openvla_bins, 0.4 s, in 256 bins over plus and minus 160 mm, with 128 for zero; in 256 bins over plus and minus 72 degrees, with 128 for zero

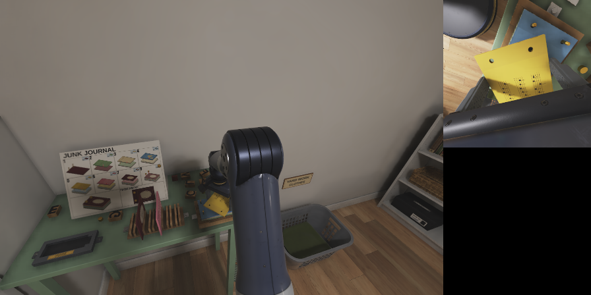R -9 236 769, 0 85 52, -85 -27 44, 104. Base. Camera 696, 0 -85 -53

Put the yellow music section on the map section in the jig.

111 123 136 129 181 161 213 128 128 128
